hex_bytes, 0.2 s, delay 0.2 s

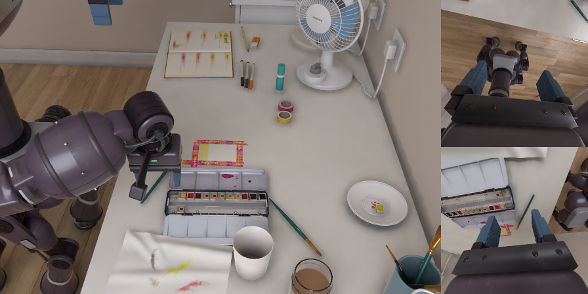R -122 638 625, 0 99 16, -100 0 0, 60. L -254 440 959, 0 100 0, -6 0 -100, 94. Camera 1485, 0 67 74, 100 0 0

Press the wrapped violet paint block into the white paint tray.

80684E79A7FE88D8025DE7FF801800800800800000
